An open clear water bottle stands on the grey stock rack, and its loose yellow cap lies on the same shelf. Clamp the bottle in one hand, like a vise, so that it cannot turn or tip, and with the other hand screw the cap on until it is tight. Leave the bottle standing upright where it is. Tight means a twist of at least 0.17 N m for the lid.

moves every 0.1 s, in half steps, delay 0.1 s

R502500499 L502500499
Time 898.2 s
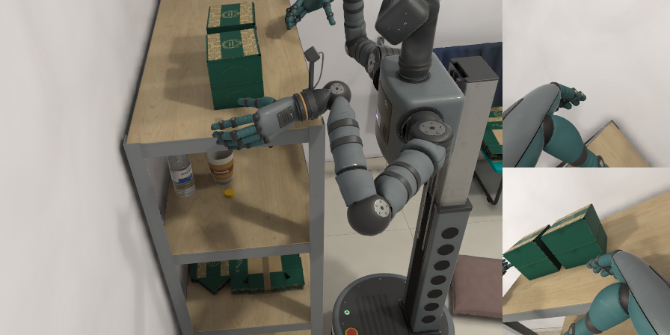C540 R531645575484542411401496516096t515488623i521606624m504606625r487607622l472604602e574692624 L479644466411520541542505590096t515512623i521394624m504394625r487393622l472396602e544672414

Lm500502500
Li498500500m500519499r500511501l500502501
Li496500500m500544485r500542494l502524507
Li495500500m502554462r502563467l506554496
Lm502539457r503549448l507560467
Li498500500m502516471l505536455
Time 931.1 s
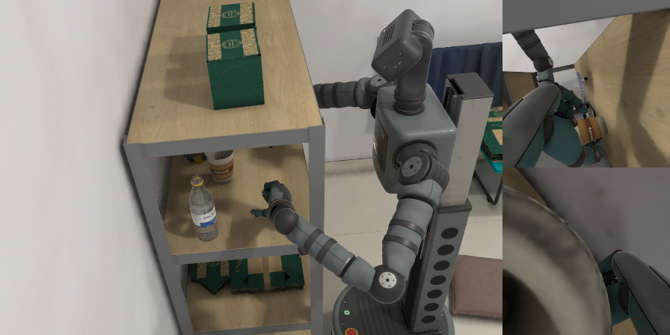C540 R437753568496597522401498489016t514523624i516565625m506544572r490540564l479539558e524714587 L490738495433553552440503420035t515487624i515419626m506456574r490460566l479461560e556724413

R500484500500498500500t502514497i501489497m500500497r500500497
R497466495500496500500t501510498i500493498m500500497r500500497l501500498
R489450485498490501500t500506499i500495499m500500497r500500497l500500498
R480442472498482501500m500500497l500500498
R480438456498476500500r499501498l500501499
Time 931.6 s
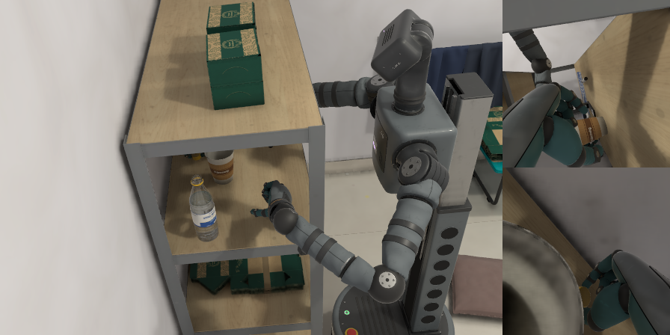C540 R434745566495598521401498483016t515524624i515566625m507544567r491540560l479539554e521709584 L490738495433553552440503420035t515487624i515419626m506456574r490460566l479461560e556724413

R484438440500474502500i501494499l500501499
R495446429501476502500r499502499
R506456421501476502500
R515470417500478502500r500501500
R523482417500478502500
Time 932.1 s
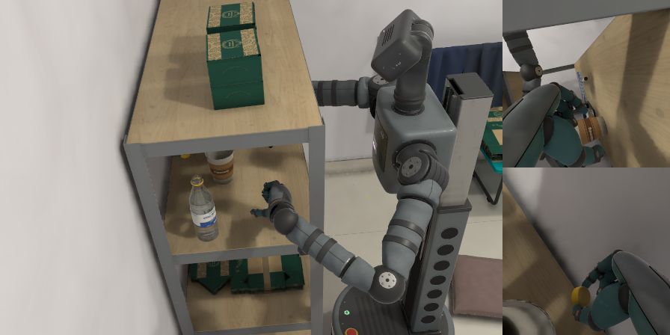C540 R431731547489597520408497461016t515524624i515566625m507544566r490541558l479540553e517702573 L490738495433553552440503420035t515487624i515419626m506456574r490460566l479461560e556724413

R535494418500478500500
R544504423500478500500e497508489
R555514431500478500500
R562522441500478500500i501493498
R568532451500478498500t500508499i501492498m500501499l500501500
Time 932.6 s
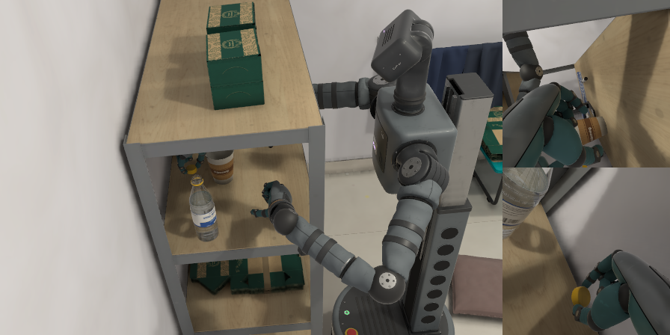C540 R442732525484597517418497442016t515524624i515566625m507544566r490542558l479540553e517706573 L490738494433553552440503420035t515487624i515419626m506456574r490460566l479461560e556724413

R572536458500478498500t500509499i501491498m500501498r500501499l500501499
R576540468500478498500t501511498i501490498r500501498
R575542472499478498500t502512497i502489497m500500498l500500498
R569538478499480498500t502513497i502487497
R560534484500484498500i502487496r500501499
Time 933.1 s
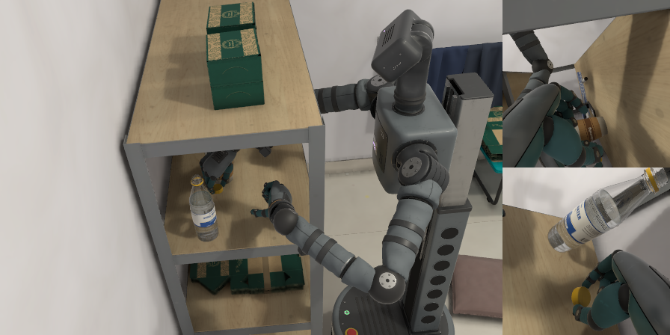C540 R459742515482597515431498428016t514525624i515566625m507545564r490542557l478541552e520715578 L490738494433553552440503420035t515487624i515419626m506456574r490460566l479461560e556724413

R549528488500488500500t501513497l500501500
R537522491500490500500t501511498i502489497
R528514495500492500500t500507499i501494499
R519510497499494498500t500506499i500495499m500500501r500499501l501499501
R511512499m500500502
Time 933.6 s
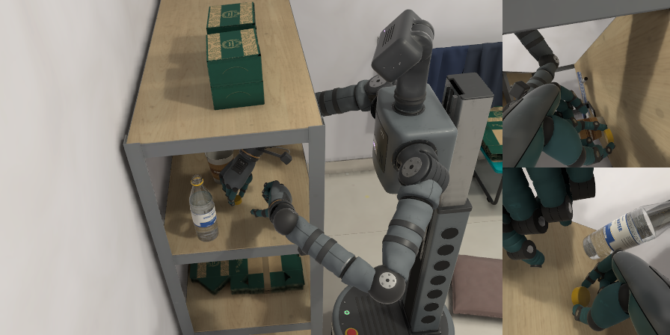C540 R472749511480597512440498420016t514524625i515566626m507544563r490543556l478542551e524721582 L490738494433553552440503420035t515487624i515419626m506456574r490460566l479461560e556724413

R504516501r500499502l501499501
R502516500t501506499m500500502l500500501
R501512502
R504508501
R501506502
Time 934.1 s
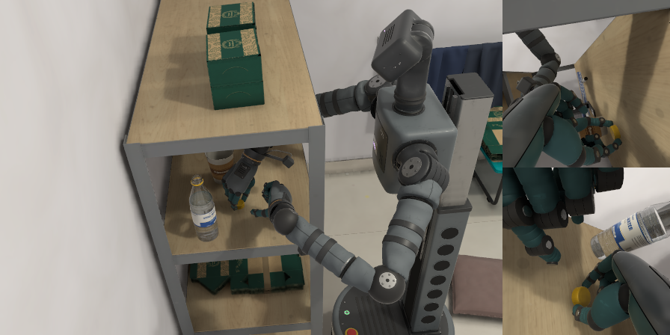C540 R472753511481598512440498420016t515524625i515566626m507544565r490542558l478541553e525723582 L490738495433553552440503420035t515487624i515419626m506456574r490460566l479461560e556724413

hold
hold
Rt499506499
Ri501493498
Rt500505499i501494499
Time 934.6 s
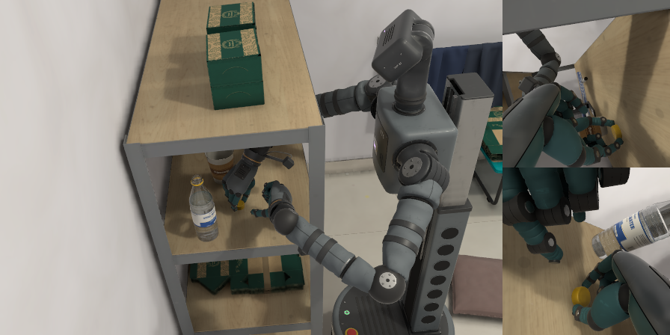C540 R472753511482598512440498420016t514524624i515566625m507544566r490542558l478541553e525723582 L490738494433553552440503420035t515487624i515419626m506456574r490460566l479461560e556724413

Rt500502500i500498500
Rt501500500i500501500
Rt501498500i500501500
Rt501497500i500502500
R504500501t500496500i500502500
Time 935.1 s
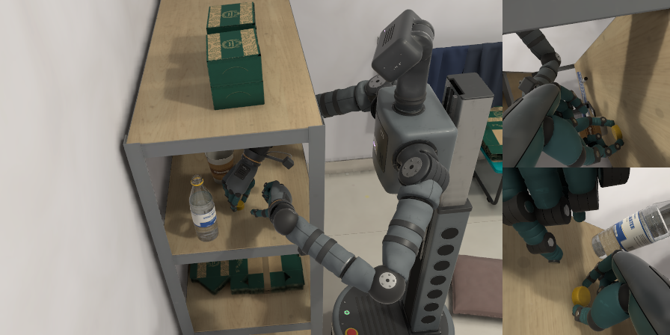C540 R472753511481598512440498420018t515523624i515569626m507544566r490542558l478541553e525723582 L490738494433553552440503420035t515487624i515419626m506456574r490460566l479461560e556724413

Rt500493500i500506500m500500501r500500501l500500501
Rt501487500i500511500m500498503r500499504
Rt501481499i500514499m500500506r500499505l501497503
Rt501476498i500516499m500500506r500499505l501498503
Rt501474497i500516500r500499503l501499503
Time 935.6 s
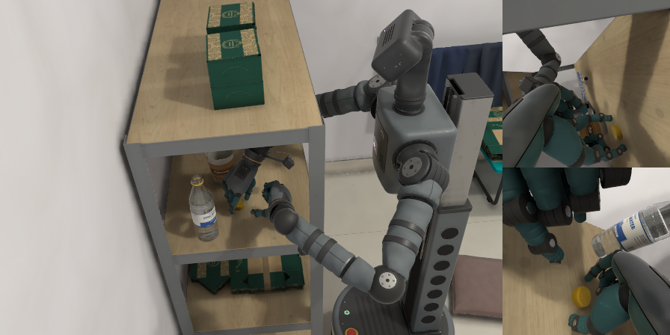C540 R472753511482598512440498420042t515507624i515582625m507544570r490541563l479539555e525723582 L490738495433553552440503420035t515487624i515419626m506456574r490460566l479461560e556724413

R501498502t500486499i500515500m499500502r500500502
Rt500499501l500500502
Rm500500501r500500501
Rl500500502
R502498500t500502501
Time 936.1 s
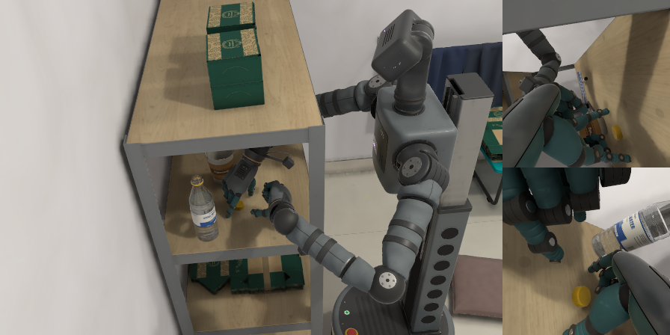C540 R472753511481598512440498420065t515492624i515600625m506544574r490540566l479539559e525723582 L490738495433553552440503420035t515487624i515419626m506456574r490460566l479461560e556724413

R502496500
R502490500
R502482500
R501472502
R501466502498502500500
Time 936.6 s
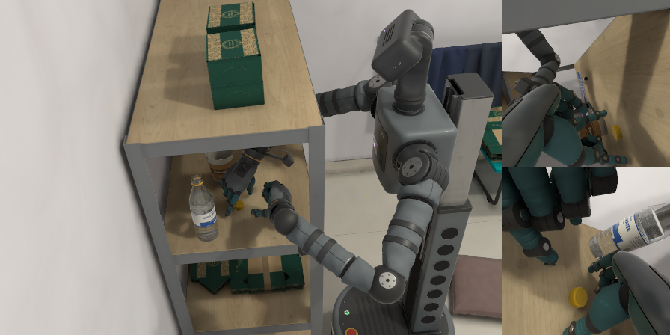C540 R472750511481598512440498420064t515493625i515600625m506544574r490540566l479539559e524721582 L490738494433553552440503420035t515487624i515419626m506456574r490460566l479461560e556724413

R498466501488510497500
R493468502479518493500
R491474504475522492500e504498509
R491480504473522491500
R489482503473522491500
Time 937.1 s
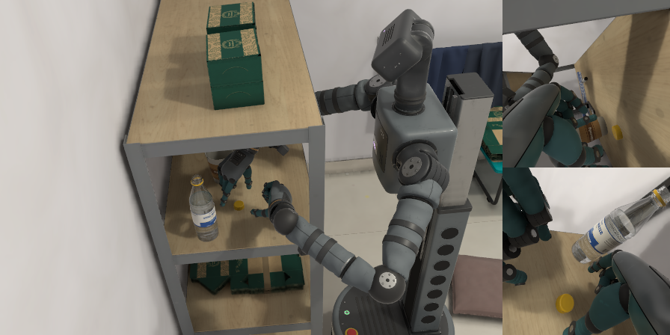C540 R470742511488599496428488431064t515493625i515600625m506544574r490540566l479539559e524720584 L490738495433553552440503420035t515487624i515419626m506456574r490460566l479461560e556724413

R489482503474522489500
R489480501474522489500
R490482499473522491500
R490482499473522491500
R488480497473520491500
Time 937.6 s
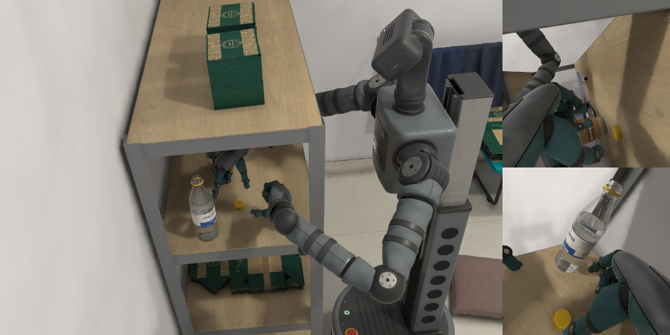C540 R467737510494596473414481452064t515493625i515600625m506544574r490540566l479539559e526723585 L490738495433553552440503420035t515487624i515419626m506456574r490460566l479461560e556724413

R488482497473520491500
R489482495471520491500
R489482495471520491500
R489484495471520491500
R487482495471520491500
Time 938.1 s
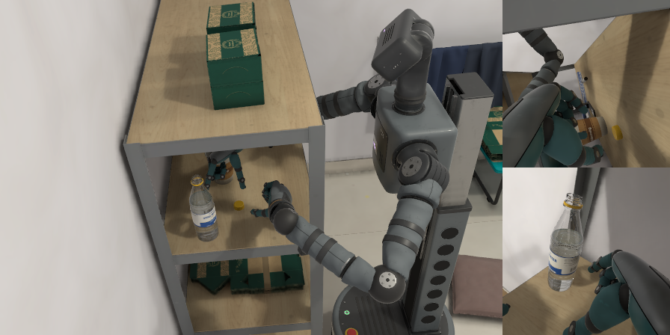C540 R463732507495586449405479475064t515493625i515600625m506544574r490540566l479539559e528727584 L490738495433553552440503420035t515487624i515419626m506456574r490460566l479461560e556724413

R487482495473520491500
R489482495471520491500
R489484495471520491500
R489484493471518491500
R489484495472518489500
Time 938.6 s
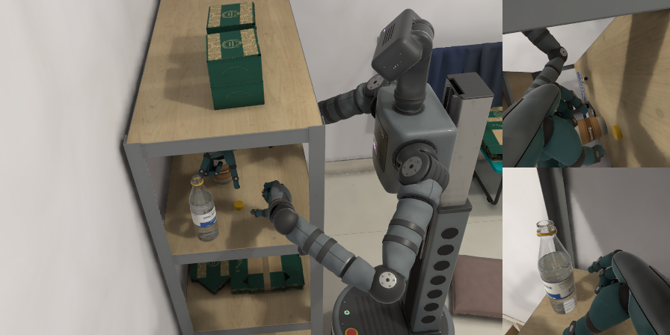C540 R459727505490570429401485498064t515493625i515600625m506544574r490540566l479539559e529732581 L490738495433553552440503420035t515487624i515419626m506456574r490460566l479461560e556724413

R487482495472518489500
R489484495471518491500
R491486496473516491500
R493488496477514492500
R493488496481510495500
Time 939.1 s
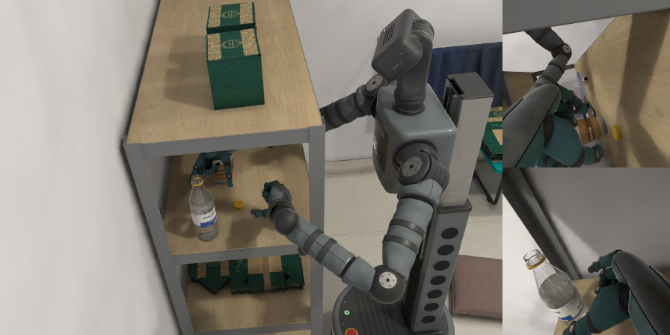C540 R455722503484551416401496516064t515493625i515600625m506544574r490540566l479539559e530736576 L490738495433553552440503420035t515487624i515419626m506456574r490460566l479461560e556724413

R496492499484508496500
R498496500490506498500
R500494500494504499500
R500496500496502499500
hold
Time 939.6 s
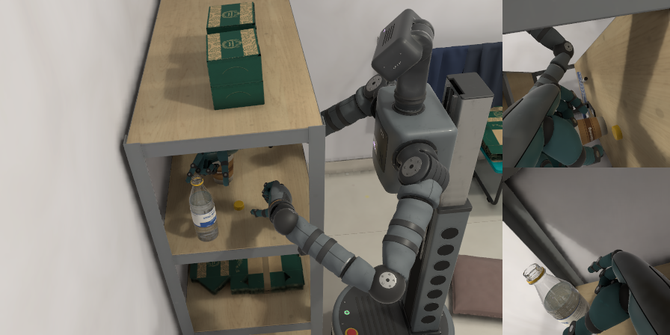C540 R454720502481544412402500521064t515493625i515600625m506544574r490540566l479539559e531738574 L490738494433553552440503420035t515487624i515419626m506456574r490460566l479461560e556724413

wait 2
Ri501500500m500500501
Rt500499500i502502500m499501512r500499505l500500501
Rt500497499i504504499m498509532r499501525l501498514
Rt500496499i505504499m498538546r496527550l499510538
Rt500496499i504503499m498559535r496561547l494542546
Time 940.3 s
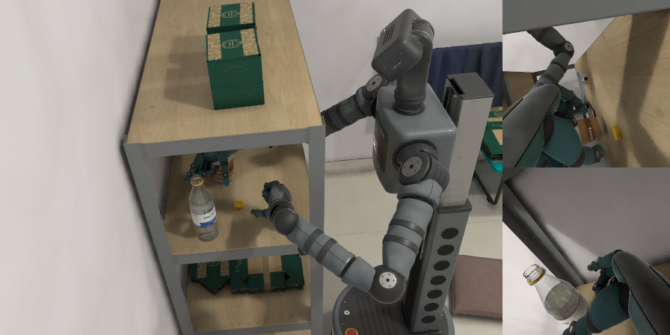C540 R453720502481544412402500521073t515491624i519601625m504556610r489543597l480537579e531738574 L490738495433553552440503420035t515487624i515419626m506456574r490460566l479461560e556724413

Rm500550515r498559525l492564525
Rm500524501r501533504l495549503
Rm500508500r501514498l499525493
Rm500503500r500507499
R502500499t500505501i500497500m500493500r500495499l500495503 L499502506i500501500
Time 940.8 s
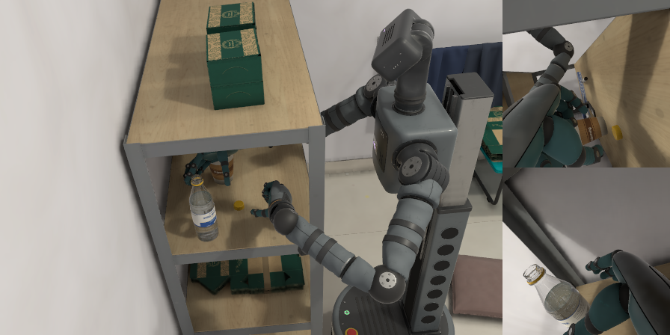C540 R453720502481544412402500521096t515488623i521602626m504606625r487605622l472603603e531738574 L490738495433553552440503420035t515487624i515419626m506456574r490460566l479461560e556724413

R501504490t500509501i500492500m500488500r500488500 L493506511t501493499i501507499r500500499l500500499
R499510479i500493499m500489500l500493504 L487510517t500498500i500502500r499500500
R497514472t500506500i500499498m500495500l500498501e494498482 L482514522t500495500i500505500
R496516468t500505500i500500499m500498500l500498501 L477518527t500500501i500499500
R495516464t500505501i500499500m500498500 L474522530
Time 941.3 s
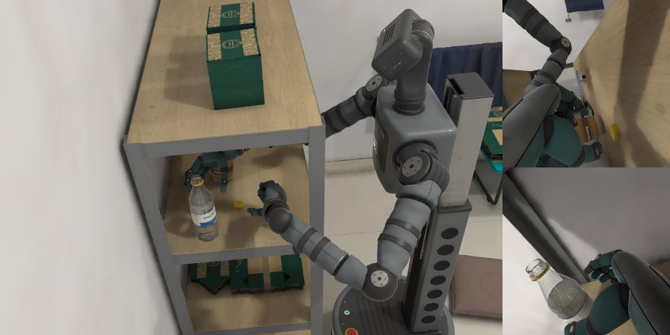C540 R452723497481544412402500521080t515498624i521594625m504593625r487593622l472594607e531738571 L486741499433553552440503420028t515483624i515424625m506456574r490460566l479461559e553726416

R495518462t500509501i500495501m500497500e490492483 L474522530t500501500i500499500r501500500
R494516466t500501500i500499500m500499500e485484494 L477518527
R496514474t500498499m500501500e487486495 L480514522
R499510479e492488492 L485510519l500500501
R500506485e494492492 L490508514
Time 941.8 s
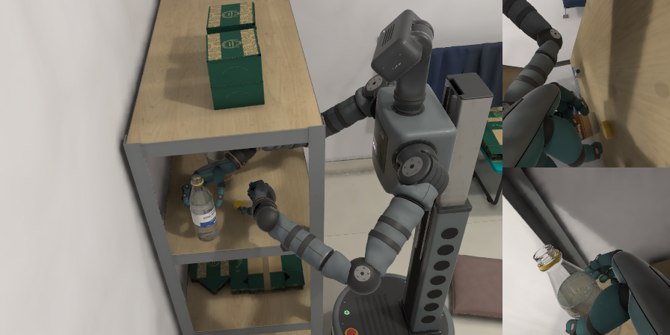C540 R450728487481544412402500521075t515502624i521592625m504592625r487593622l472594608e528736567 L478747506433553552440504420029t515484624i515423625m506456574r491460566l479461559e546730424

R501502490 L493506511
R501504496
L500500502
hold
R504498501
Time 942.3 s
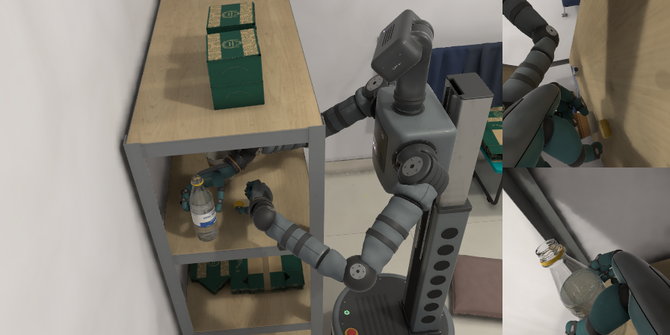C540 R450729485481544412402500521076t515501624i521592625m504592625r487593622l472594608e528735566 L477748507433553552440503420029t515483624i515423625m506456574r491460566l479461560e545730426

hold
Rt500507500i500495500m500495500r500495500l501495502 L501500504
R501498502 L494506509
Rt500506500i500495500m500495500r500495500l500495501 L489510512
Rt500506500i500495500m500495500r500495500l500496500 L489512512
Rt500505500i500495500m500495500r500495500l500496500 L491514510
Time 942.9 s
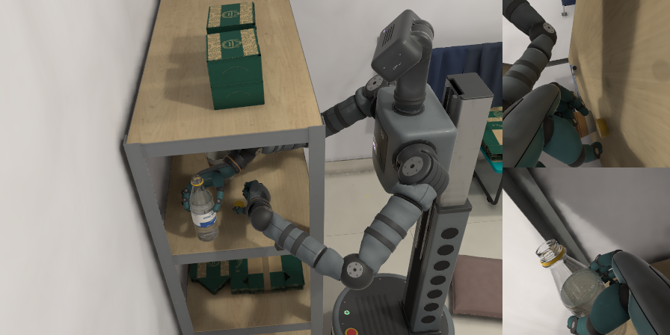C540 R450728486481544412402500521062t515509624i521585625m504586625r487587622l473587609e527735566 L475750509433553552440503420029t515483624i515423625m506456574r491460566l479461560e543731428

Rt500505500i500495500m500495500r500495500l500496500 L491516510
Rt500499500i500495500m500500499r500495500l500495500 L494516509
Rt500499500i500495500r500495500l500496500 L497512505
Rt500509500i500497500m500497500r500499500 L501508502
Rt501521498i500494499m500495500r500499500l500499500
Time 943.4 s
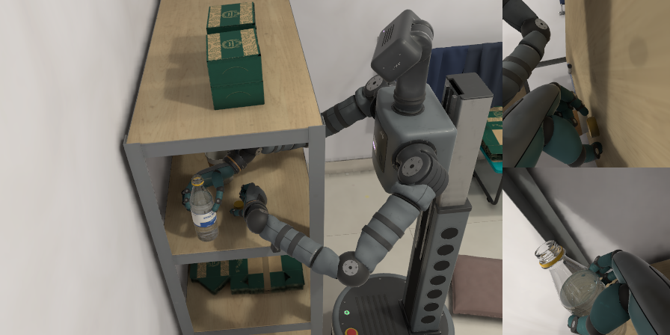C540 R450728486481544412402500521058t515509624i521580625m504584625r487582622l473580609e527735566 L473754511433553552440503420029t515483624i515423625m506456574r491460566l479461560e542733431

Rt502528496i500490499m500493500r500498500 L502500500
Rt501525496i500488499m500493499
Rt501525496i500486499m500490499r500496499l500498500
Ri500486498 Lt500495500i500505500
L502498500
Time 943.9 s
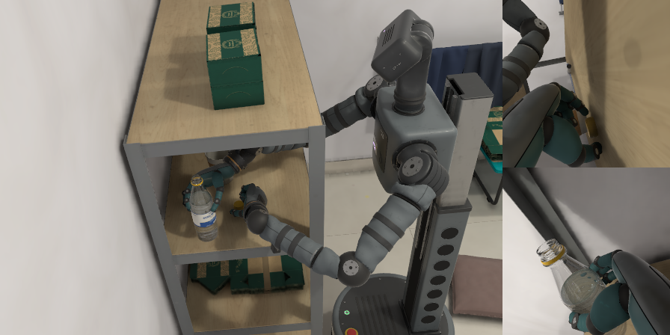C540 R450728486481544412402500521054t515513624i521580626m504583625r487582622l473579609e527735566 L473754511433553552440503420029t515483624i515423625m506456574r491460566l479461560e542733431

Rt501525495 L502498500i500505500
Lt500496500i500505500
Lt500496500i500505500
Lt500496500i500505500
Lt500496500i500505500
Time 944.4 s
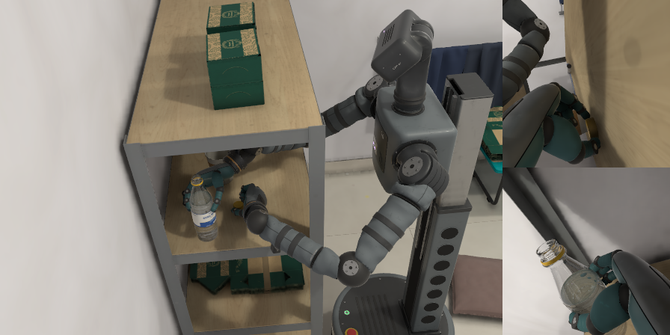C540 R450728485481544412402500521053t516513624i521579625m504583625r487582621l472578609e527735566 L473754511433553552440503420017t515476624i515432626m506456574r491460566l479461560e542733431

Lt500499500i500503500
Lt501493499i501507498m500500499r500500499l500499498
Lt501488497i502512496m500500497r500500497l501500497
Lt501485496i502513496l501500497
Lt501484496i501514496m500500497r500500497l501499497
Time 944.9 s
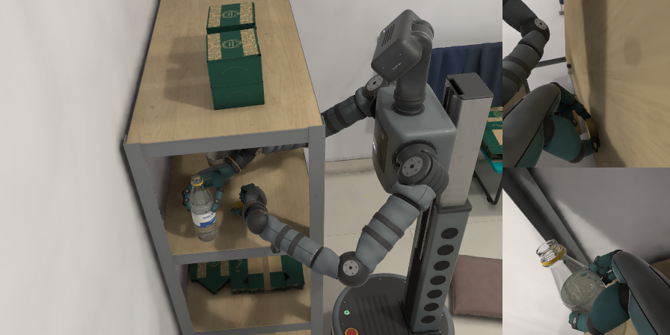C540 R450728485481544412402500521053t516513624i521579625m504583625r487582621l472578609e527735566 L473754511433553552440503420015t515475624i516434625m507456571r491460564l479461557e542733431

Lt501485496m500500497r500500497l501500497
Li502514496m500500497l500500498
Lm500500497r499500497l500500498
hold
Lt501486497m500500497r500499497l500499498
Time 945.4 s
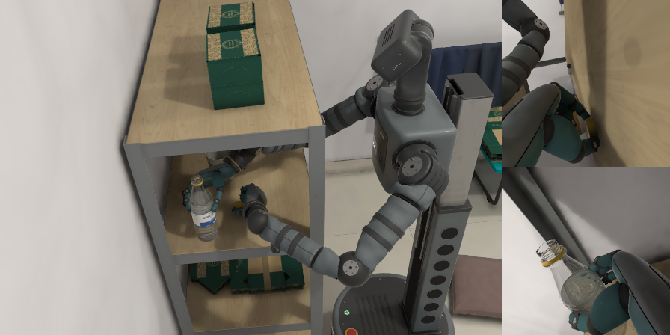C540 R450728485481544412402500521053t516513624i521580625m504583625r487582621l472578609e527735566 L473754511433553552440503420014t515474624i515434625m507456567r490460559l479460554e542733431

hold
Lm500500497r500499498l500499498
hold
hold
L506484493501500502500m500499499r500499499l500499499
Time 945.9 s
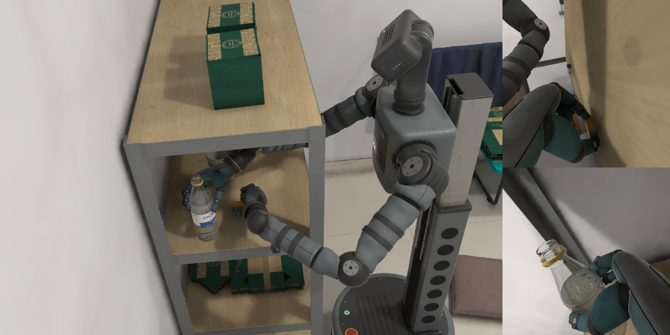C540 R450728485481544412402500521053t516513624i521580625m504583625r487582621l472578609e527735566 L473754511433553552440503420015t515474624i515434625m507456563r490459557l478459551e542733431

L509466482503500505500e507486481
L514452470504498507500
L517442465506496510500r499498500
L519432459508496510500
L518424455507494512500
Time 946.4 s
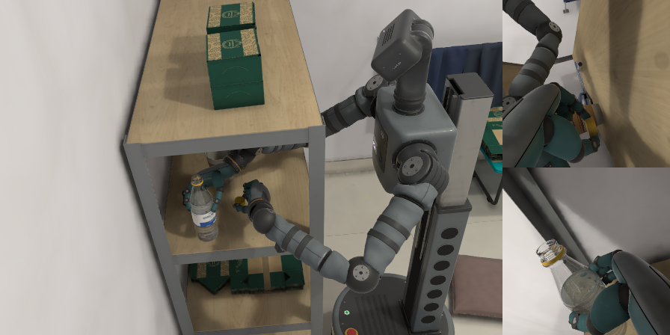C540 R450728485481544412402500521053t516513624i521580625m504583625r487582621l472578609e528735566 L475742503429547553442503419015t515474624i515434625m507455563r490457556l478458550e546730424

L516420454509490515500
L511420457509488515500e527474466
L501418463511484515500e519474472
L491416471511482515500e511478482
L479418478513480516500e500486494
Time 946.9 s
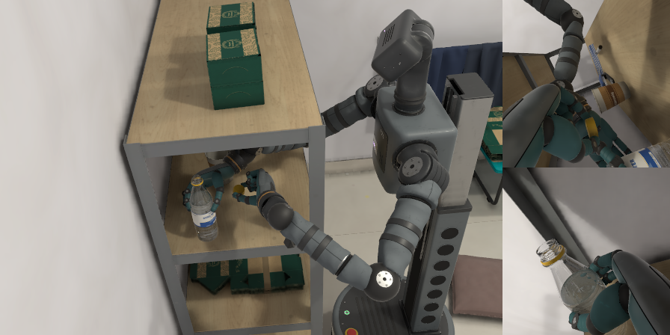C540 R450728485481544412402500521053t515513624i521580625m504583625r487582621l472578609e528735566 L476717490417530546453504412015t515474624i515434625m507455563r490457556l478458550e554722413

L465420485513478516500e487484501
L451426490511476513500
L441434495510474509500
L438450499503474497500
L440466499495476486500
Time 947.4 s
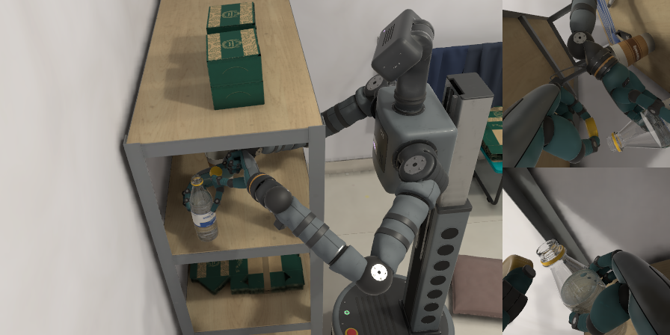C540 R450728485481544412402500521053t515513624i521580625m504583625r487582621l472578609e528735566 L461698486406521528473509404015t515474624i515434625m507455563r490457556l478458550e547716415

L454484501492482482500
L470500505491488479500
L481508503492490482500
L487510503493492486500
L493508502494496490500
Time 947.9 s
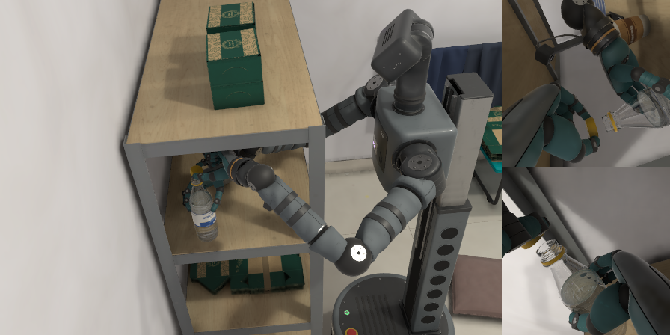C540 R450728485481544412402500521053t515513624i521580625m504583625r487582621l472578609e528735566 L452698486409538514487505401015t515474624i515434625m507455563r490457556l478458550e539708421

L497504503495498495500
L499502504
hold
Rt500525496i499488499m501491498r501497500
hold
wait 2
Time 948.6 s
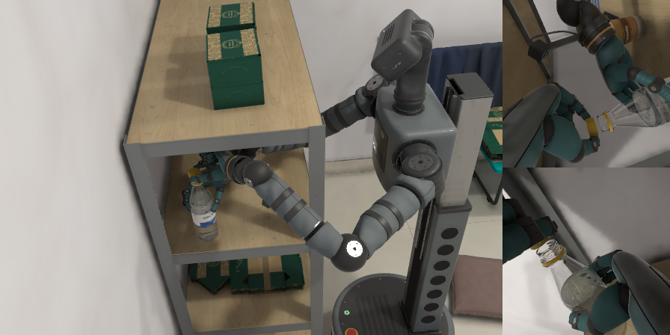C540 R450728485481544412402500521053t515513624i520580626m504583625r488582621l472578609e528735566 L451699486409540513487503401015t515474624i515434625m507455563r490457556l478458550e537707422

L504500501500504498500
L504500501501508496500
L503502503500510494500
L501504502498512491500
L502506500498512491500
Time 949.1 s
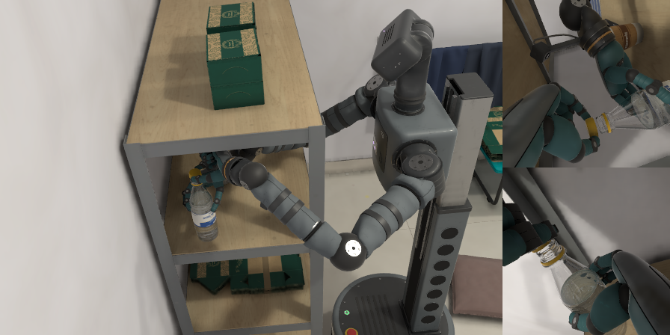C540 R450728485481544412402500521053t515513625i520580626m504583625r488582621l472578609e528735566 L451700486413545519480504402015t515474624i515434625m507455563r490457556l478458550e536707423

L502508500498512491500
L502508500498510493500
L501506502497506495500
L502504500499504496500
L502504500499504498500
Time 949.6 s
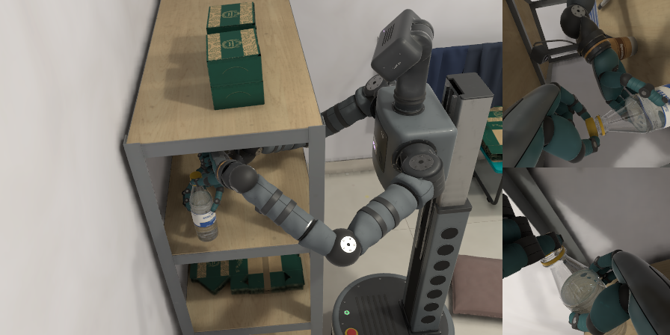C540 R450728486481544412402500521053t515513625i520580626m504583625r488582622l472578609e528735566 L451703486417550525473503404015t515474624i515434625m507455563r490457556l478458550e534706425

L502502500500508500500
L502502500500514500500
L500502498500522500500
L499502498500528500500
L499502498500530500500
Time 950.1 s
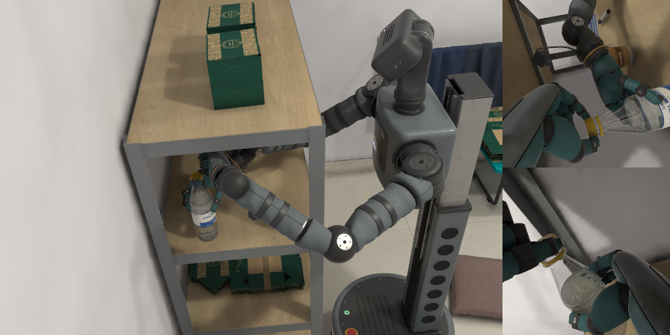C540 R450728485481544412402500521053t515513625i520580626m504583625r488582622l472578609e528735566 L451703486423550539457504410015t514474624i515434625m507455563r490457556l478458550e531706429

L499502498500532500500
L499500498500532500500
L500500498498528501500
L502500500498518501500
hold
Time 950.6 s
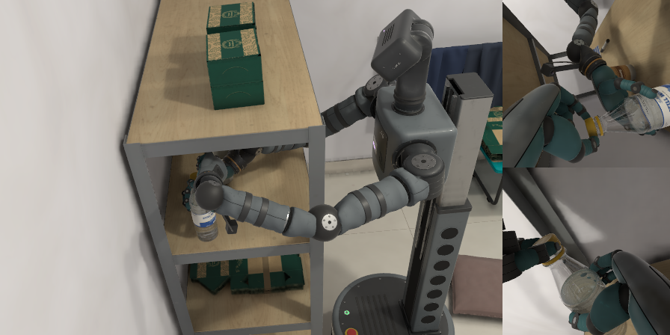C540 R450728485481544412402500521053t515513625i520580626m504583625r488582622l472578609e528735566 L451703486435550557435503424015t514474624i515434625m507455563r490457556l478458550e525699439

hold
hold
L504500501503500503500t501493498i501507498
L504502501507502506500t499500500i500501500
L504502501510504511500t500501500i500499500
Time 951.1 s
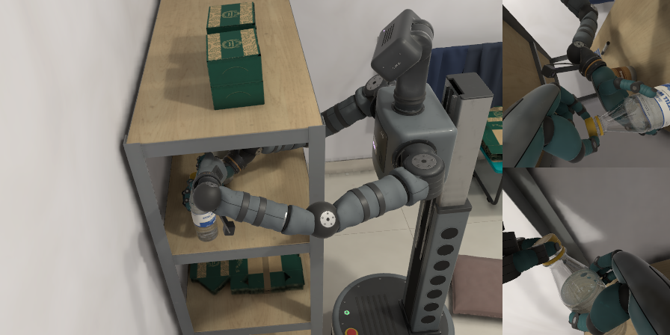C540 R450728485481544412402500521053t515513625i520580626m504583625r488582622l472578609e528735566 L451703485435547559434504425016t514475624i515433625m507455563r490457556l478458550e525700439

L504502501513504516500t500502500i500499500
L504504501514500518500t500502500i500499500
L505504503514494518500t500503500i500498500e517536475
L507502504508478510500t500505500i500494500m500501504r500502503l500501503
L509500506501464502500t501504500m500502507r500501503
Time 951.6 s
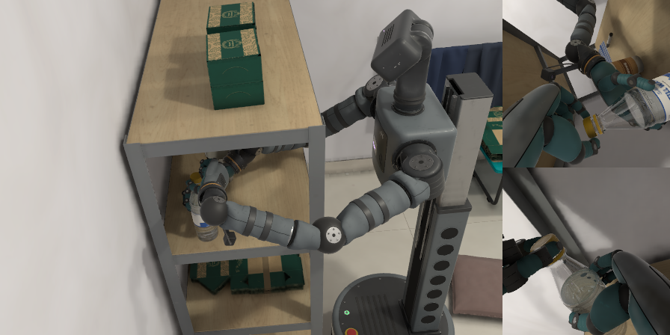C540 R450728485481544412402500521053t515513625i520580626m504583625r488582622l472578609e528735566 L451704486426532559439503421022t514479624i515428625m507455564r490457557l478458551e530709432

L508498508500458500500m500502507r500502506l501502506
L508498510500454500500m500500506r500500504l500501503
L507498512500448502500m499499505r500499503l501502503
L507498514500446502500r500500502l501501503
L507498514502450500500
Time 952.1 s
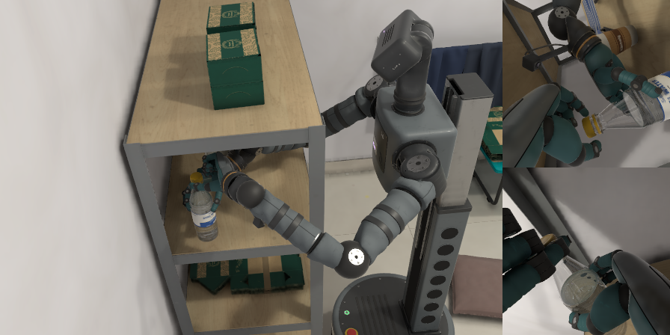C540 R450728485481544412402500521053t515513625i520580626m504583625r488582622l472578609e527735566 L451704486407532519481502402026t515481624i515425625m506456574r490458563l479461557e540712420

L505498512502456500500
L503498511502458500500i500501500r500501501l500500501
L501496511502458500500
L500496508501462502500r500501501
L501496504500476502500r500501501
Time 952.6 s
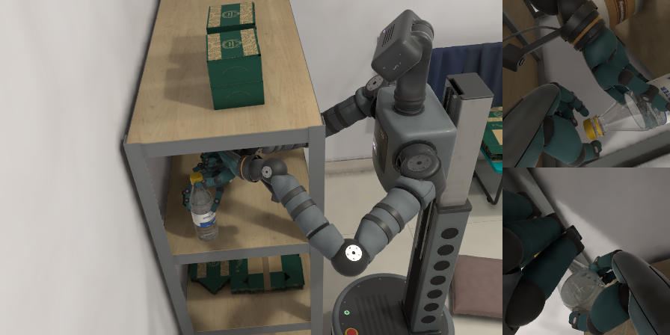C540 R450728485481544412402500521053t515513625i520580626m504583625r488582622l472578609e527735566 L451703487407531483519503402026t515481624i515425625m506456574r490460565l479461559e537712424

Lr500500501
hold
hold
Lt500498500i500503500
Lt500492500i500509500
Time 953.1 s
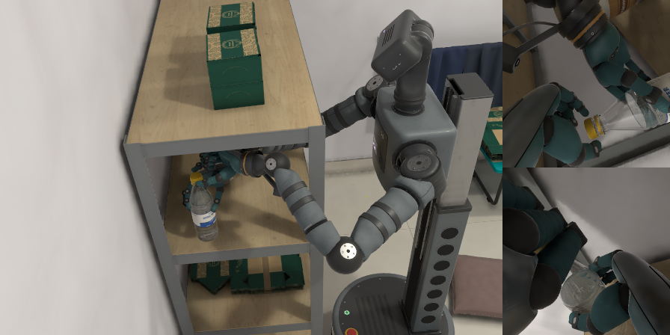C540 R450728485481544412402500521053t515513625i520580626m504583625r488582622l472578609e527735566 L451703487407531479523503403025t515481624i515425625m506456574r490460566l479461559e536713425

Lt500488500i500512500
Lt500490500i500508500
Lt500497499i500504499
Lt501490497i502512496m500500497r500500497l501499498
Lt502483494i503519493
